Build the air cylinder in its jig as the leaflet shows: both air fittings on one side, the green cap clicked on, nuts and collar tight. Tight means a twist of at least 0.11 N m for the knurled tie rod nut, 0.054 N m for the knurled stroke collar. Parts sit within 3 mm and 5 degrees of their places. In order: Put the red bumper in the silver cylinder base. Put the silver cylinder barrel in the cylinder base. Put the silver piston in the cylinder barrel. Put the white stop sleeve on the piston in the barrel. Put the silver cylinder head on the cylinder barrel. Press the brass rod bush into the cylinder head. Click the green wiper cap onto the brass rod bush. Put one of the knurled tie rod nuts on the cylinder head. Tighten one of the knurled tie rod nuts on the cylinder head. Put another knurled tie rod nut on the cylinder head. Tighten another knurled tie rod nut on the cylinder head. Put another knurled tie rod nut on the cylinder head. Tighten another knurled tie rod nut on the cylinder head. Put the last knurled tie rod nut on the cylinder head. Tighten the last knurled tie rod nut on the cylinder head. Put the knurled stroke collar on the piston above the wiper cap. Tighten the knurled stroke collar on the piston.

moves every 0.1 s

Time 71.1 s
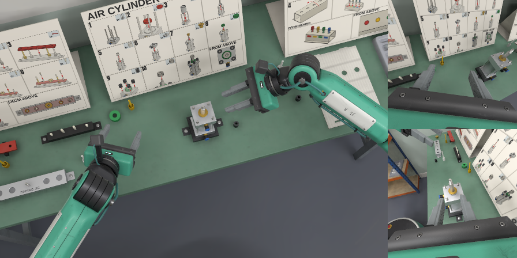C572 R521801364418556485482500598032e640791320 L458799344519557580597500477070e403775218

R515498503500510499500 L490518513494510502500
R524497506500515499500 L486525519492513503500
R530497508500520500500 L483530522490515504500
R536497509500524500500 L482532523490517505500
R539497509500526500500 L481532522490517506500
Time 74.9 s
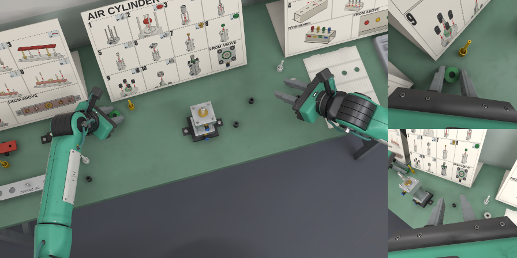C572 R557798373436558550562500579032e675784306 L445842370539582542573500432031e423785253

L501499499
hold
hold
hold
L502486499
L505473498500498500500
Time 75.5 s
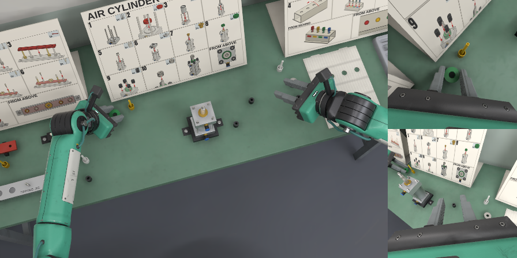C572 R557799373436558550562500579032e675784306 L446838370539582542574500432031e423785253

L515464494500494500500
L526463490500489500500
L534464487500486500500
L538467486500485500500
L540470485500484500500
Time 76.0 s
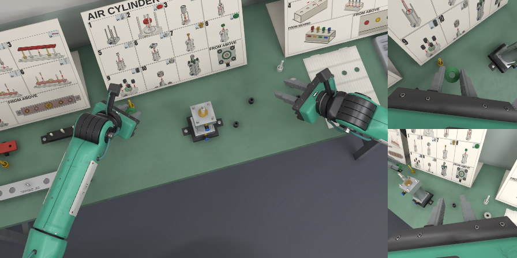C572 R557798373436558550562500579032e675784306 L462820364528582550587501451031e416776248

L541470486500484499500
L542472485499484499500
L543472484499484500500
L543473484500484500500
L543474484500484500500e513487520
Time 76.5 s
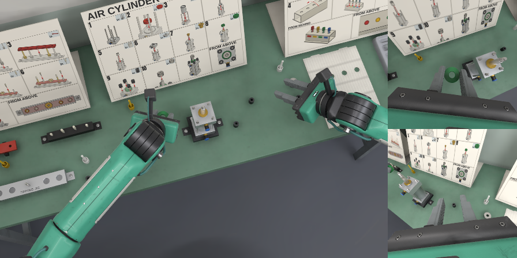C572 R557798373436558550562500579032e675784306 L484806356512582556598500479031e418769252

L543474484500484499500e517487524
L542474484499484500500e519486526
L538477484499486500500
L534478486500488500500
L526483489500490500500
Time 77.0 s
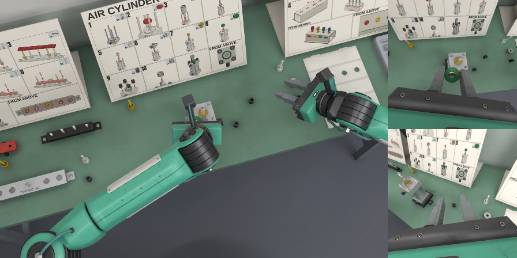C572 R557798373436558550562500579032e675784307 L504793349498582558600500504031e428762265

L519488492500492500500
L510493495
hold
hold
hold
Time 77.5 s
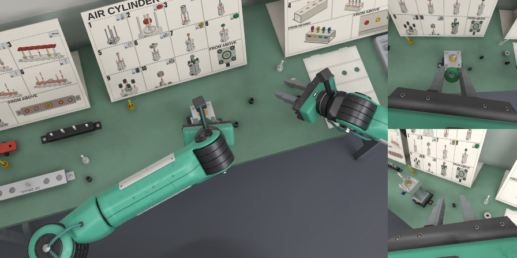C572 R557798373436558550562500579032e675784307 L508791347495582557600500509031e432760269

hold
hold
hold
L499499499
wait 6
L499501509
L498503521
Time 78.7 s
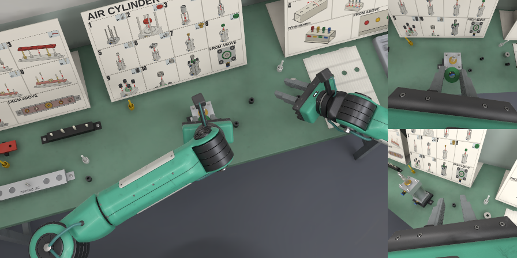C572 R557798373436558550562500579032e675784307 L508792350495582557600500509031e432760269

L498504528
L499504530
L499507522
L499510512
L499511504
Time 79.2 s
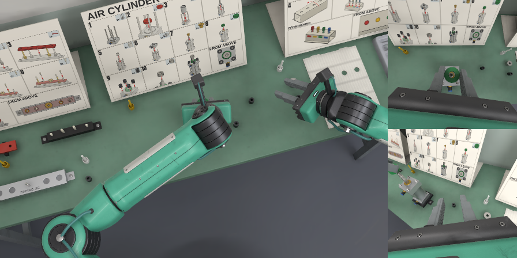C572 R557799373436558550562500579032e675784307 L507796362495582557600500509031e437762273

L499510500
L499510499
L500510499
L500509499
L500508498
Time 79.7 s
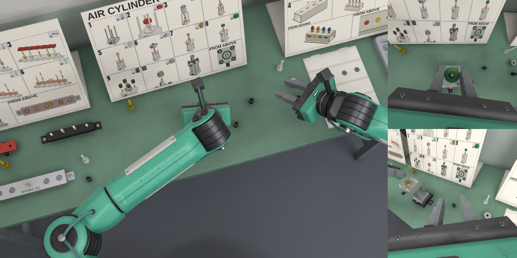C572 R557799373436558550562500579032e675784307 L507802362495582557600500509031e437766273

L499505498
hold
hold
hold
L500508499
L500516499
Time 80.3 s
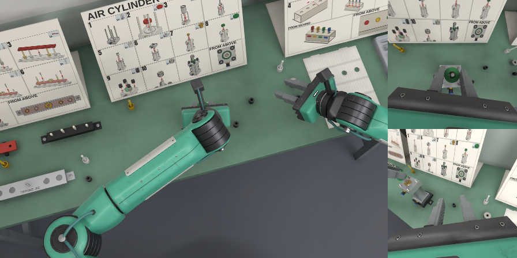C572 R557798373436558550562500579032e675784307 L507804362495582557600500509031e437767273

L499516499
L499511499
L500509499
L500507499
L499505499
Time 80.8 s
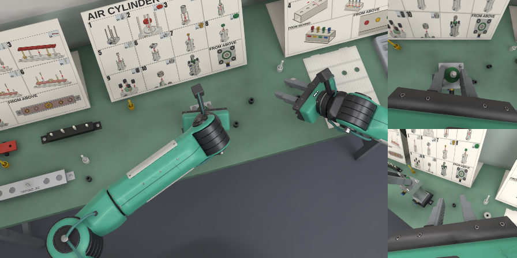C572 R557798373436558550562500579032e675784307 L507811362495582557600500509031e437771272

hold
hold
hold
L499501499
L499504499
L499506499
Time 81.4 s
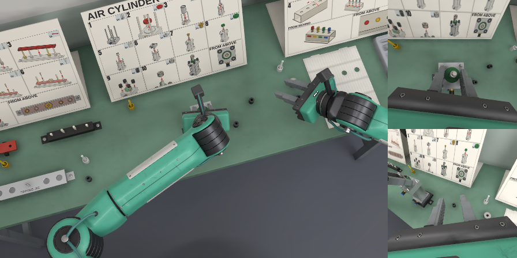C572 R557798373436558550562500579032e675784307 L507812362495582558600500509031e437771272

L499508499
hold
L498507499
L498504499
L498501499e501497501
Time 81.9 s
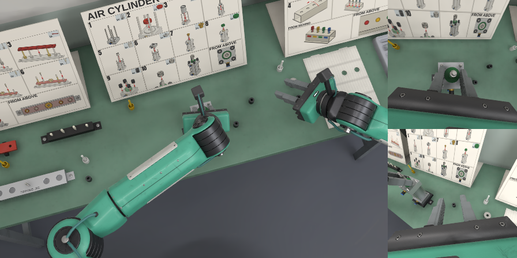C572 R557799373436558550562500579032e675784307 L507812362495581558600500509031e437772272

L498498499
L498495499
R500499498
hold
hold
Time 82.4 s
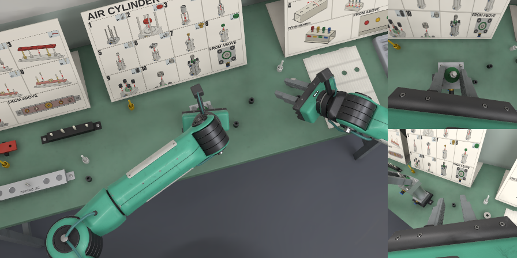C572 R557799373436558550562500579032e675784306 L507811362495582557600500509031e437770272

hold
L499499499
L499500499
hold
L499500498500500500510
L499500498500500500507
hold
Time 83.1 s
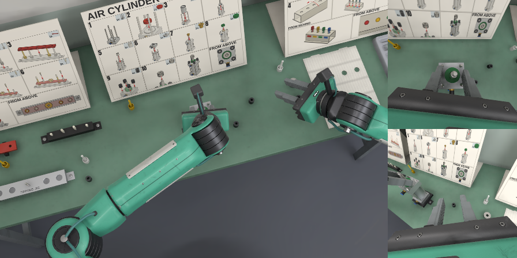C572 R557799373436558550562500579032e675784306 L507811362495582557600500509038e437770272

L500499499
L500497498
L501490492
L501480485
L501472480
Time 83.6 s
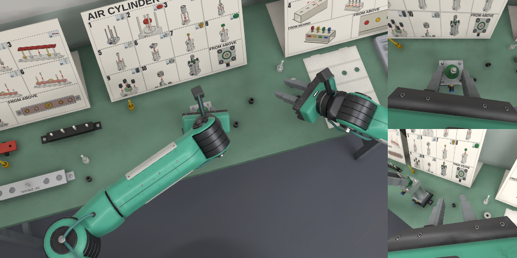C572 R557799374436558550562500579032e675784306 L507807359495582557600500509038e436768271

L502468477
L502472479
L501479485
L500488492
hold
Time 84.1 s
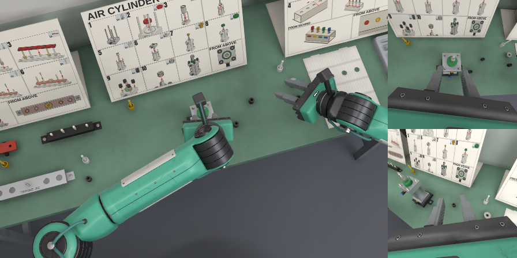C572 R557799373436558550562500579032e675784306 L508795351495582557600500509038e433763270

hold
hold
R498502499498498498497 L491500497502501500500
R496505499497495496500 L479501495504503500500
R493508500496492494500 L465502494506506500500
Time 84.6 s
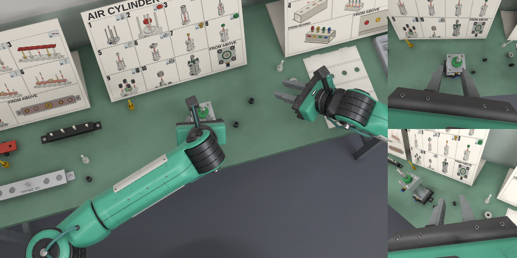C572 R556801374436561545558500582029e674783307 L503796350497580560600500506038e429764266

R492510501495490491500 L455502493509509500500e462505458
R491514501493487488500 L449502492510510500500
R490516501493484486500 L446503491511510500500
R490518502493483484500 L445503491511510499500
R490520502494482483500 L447502491511510499500
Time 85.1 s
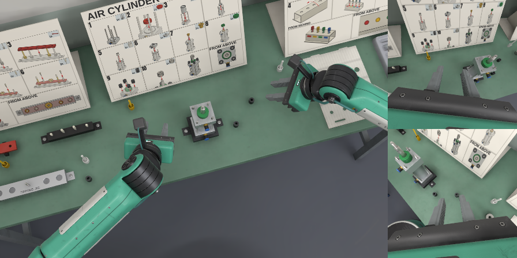C572 R551809375444581520533500594029e663780315 L475797346510567574599500487038e410768239

R490520502495481482500 L453501492510509499500e479500451
R491519503496481481500 L461502493508508499500
R492520505497481480500 L471501495506506499500
R492521505499481479500 L480500496504504499500
R492520506500481480500 L490499498
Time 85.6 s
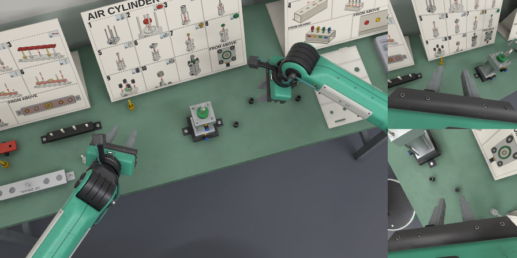C572 R546821377474596499497500600029e640775325 L458799344519558579597500476038e402767219

R493517506502482481500 L497499498501500500500
R495514505503484484500
R496512504503488487500
R497508504502491491500
R498506502502493493500
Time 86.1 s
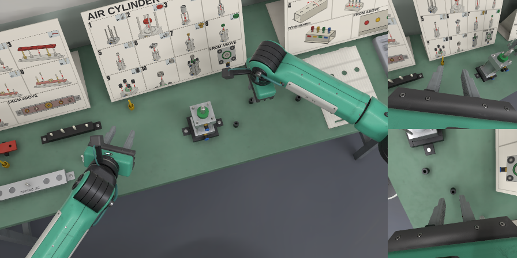C572 R543828380498600499473501596029e622771328 L458799343519557580597500476038e402767218

R500502501
R501500500
hold
hold
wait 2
L502499500
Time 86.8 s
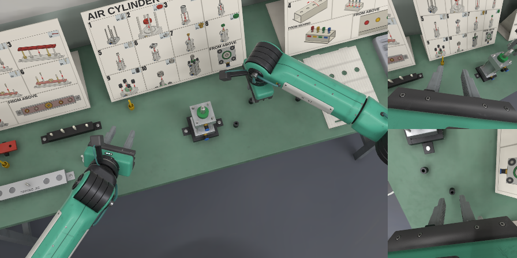C572 R543828381500600500472500596029e620771328 L458799344519557580597500476038e402767218

R502500499 L503499500
hold
hold
hold
R501508499
R501518499
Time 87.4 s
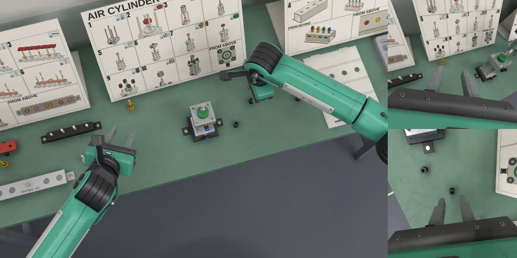C572 R543830381500600500472500596029e620772328 L458799344519557580597500476038e402768219

R501522499
R501520499
R501517499
R501514499
R501507499
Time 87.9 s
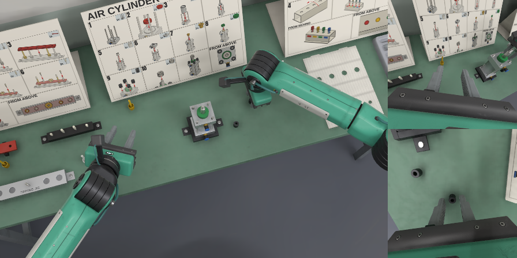C572 R543840380500600500472500596029e619777327 L458799344519557580597500476038e402768219

R501502499
hold
R501499499500500500471
hold
hold
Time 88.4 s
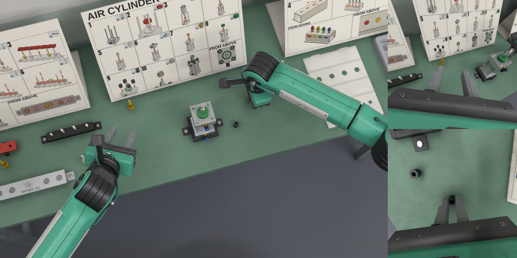C572 R543841380500600500472500596014e619777327 L458799344519557580597500476038e402768219

hold
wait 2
R500487499500498500500
R499474498500495500500
R493463496501482500500
R486460493500468500500
